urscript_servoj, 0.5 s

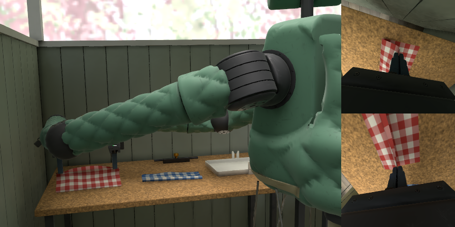R joints 67 -1 -72 60 61 -94 -10, 885 207 79, -1 0 -100, 92 -39 -1, 2. L joints 67 39 -66 62 70 -89 -94, 978 426 81, -1 -1 -100, 92 -39 0, 2. Torso joints 730. Base. Camera -472 897 510, 79 -60 -13, -60 -80 -3
servoj([1.1753, -0.0187, -1.2491, 1.0545, 1.0657, -1.6350, -0.1815]) # right
rq_move(251) # right
servoj([1.1696, 0.6759, -1.1494, 1.0754, 1.2236, -1.5565, -1.6411]) # left
rq_move(251) # left
set_torso([0.730])
set_base([0.000, 0.000, 0.0000])

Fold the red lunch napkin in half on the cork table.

servoj([1.1640, -0.0637, -1.2522, 0.8512, 1.0389, -1.5340, -0.3153]) # right
rq_move(255) # right
servoj([1.1747, 0.5298, -1.1598, 0.8206, 1.1828, -1.4719, -1.7380]) # left
rq_move(243) # left
set_base([0.000, 0.000, -0.0004])
